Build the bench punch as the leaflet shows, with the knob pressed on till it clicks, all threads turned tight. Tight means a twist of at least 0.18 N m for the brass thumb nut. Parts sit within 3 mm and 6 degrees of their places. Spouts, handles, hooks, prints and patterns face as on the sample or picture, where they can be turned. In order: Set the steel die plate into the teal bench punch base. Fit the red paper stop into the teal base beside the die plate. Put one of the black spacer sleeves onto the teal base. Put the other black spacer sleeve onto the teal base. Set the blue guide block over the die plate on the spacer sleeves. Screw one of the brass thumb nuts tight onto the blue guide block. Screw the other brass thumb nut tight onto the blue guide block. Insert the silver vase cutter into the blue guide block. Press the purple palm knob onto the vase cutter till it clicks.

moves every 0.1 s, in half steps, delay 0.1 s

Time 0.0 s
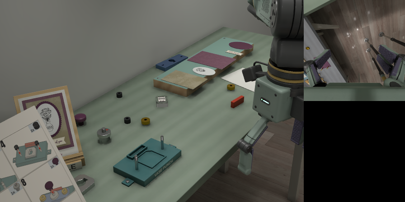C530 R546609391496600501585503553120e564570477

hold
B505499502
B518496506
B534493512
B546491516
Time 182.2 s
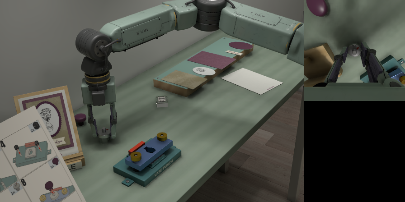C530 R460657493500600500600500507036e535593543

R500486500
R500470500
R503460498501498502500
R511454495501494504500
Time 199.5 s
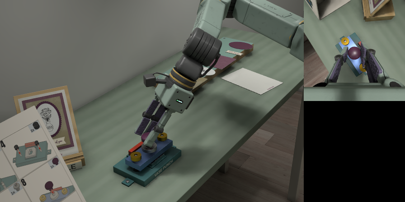C530 R491643465447583484472500596034e551589560

hold
hold
hold
R500502500
R500506500
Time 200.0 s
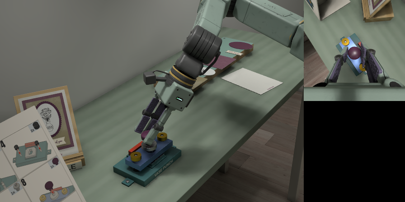C530 R491642465447583485472500596034e551589560

R500508500
R500508500
R500508500
R500506500
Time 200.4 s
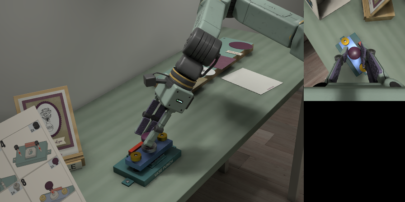C530 R491644465447583485472500596034e551589560

hold
R500502500
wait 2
R500502500500500500510
R500502500500500500508
hold
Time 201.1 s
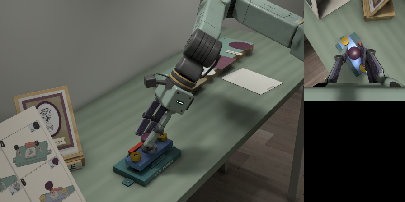C530 R491644465446583485472500596036e551590560

hold
hold
hold
R500494500
R500486500
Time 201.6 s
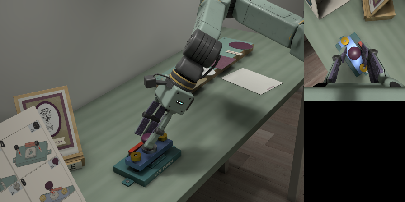C530 R491644464446583485472500596042e551590560

R501472502
R506460505500500500540
R517444510500500500540
R529432514500500500540
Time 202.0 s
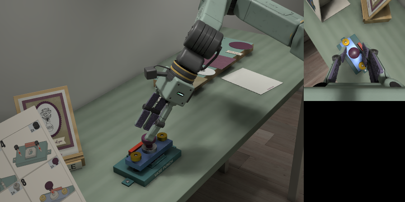C530 R492638465446583485472500596046e552587561

R545426515500500500540
R553426516500500500540
R554436514500500500540
R547448508500500500540
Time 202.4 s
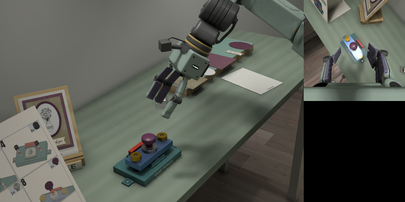C530 R502622468446583484472500596079e559581564

R535464505500500500537
R521478502
R508490501
hold
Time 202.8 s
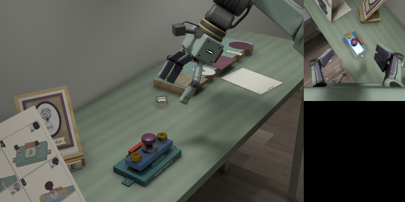C530 R508616469446583484472500596114e564577566

hold
hold
hold
hold
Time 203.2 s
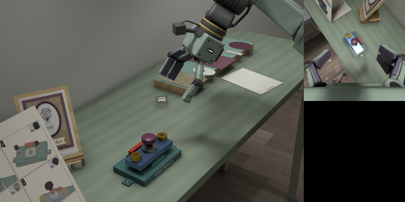C530 R508615470446583484472500596120e564577566

hold
hold
hold
hold
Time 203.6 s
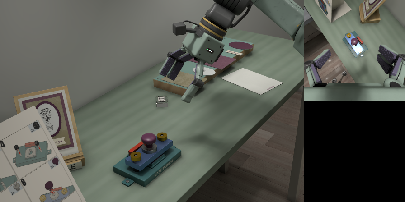C530 R508615469446583484472500596120e564577566

done
